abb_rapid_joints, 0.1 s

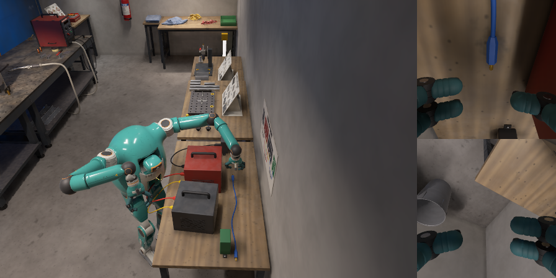R joints 103 89 -68 121 97 -92 -19, 423 -294 341, 33 -8 -94, 26 96 1, 43, tips 0 -30 130, 12 29 131, -12 29 131. L joints 85 75 -87 82 92 -89 62, 462 458 123, -19 24 -95, -79 -61 0, 43, tips 0 30 130, 12 -29 131, -12 -29 130. Torso joints 483. Base. Camera 1375 -810 1565, -54 59 -60, 74 67 -1
T_ROB_R: MoveAbsJ [102.9,88.8,-67.7,120.8,97.1,-91.5,-18.6], vmax, fine, tool0;
T_ROB_R: g_MoveTo 42.7;
T_ROB_R: Set_thumb [0.0,-30.5,129.8];
T_ROB_R: Set_index [11.5,29.3,130.7];
T_ROB_R: Set_middle [-11.5,29.3,130.8];
T_ROB_L: MoveAbsJ [84.6,74.8,-87.2,81.7,91.5,-89.5,62.2], vmax, fine, tool0;
T_ROB_L: g_MoveTo 42.7;
T_ROB_L: Set_thumb [0.0,30.5,129.6];
T_ROB_L: Set_index [11.5,-29.4,130.7];
T_ROB_L: Set_middle [-11.5,-29.2,130.4];
Set_torso [483.3];
Set_base [0.0,0.0,0.0];

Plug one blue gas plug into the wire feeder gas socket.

T_ROB_R: g_MoveTo 42.8;
T_ROB_R: Set_thumb [0.0,-30.9,129.9];
T_ROB_R: Set_index [11.5,29.9,130.6];
T_ROB_R: Set_middle [-11.5,29.1,130.6];
T_ROB_L: MoveAbsJ [80.6,72.4,-87.5,80.4,90.3,-85.9,64.5], vmax, fine, tool0;
T_ROB_L: g_MoveTo 43.3;
T_ROB_L: Set_thumb [0.0,30.4,129.6];
T_ROB_L: Set_index [11.5,-29.5,130.5];
T_ROB_L: Set_middle [-11.5,-29.7,130.5];
Set_base [-0.1,0.0,0.0];
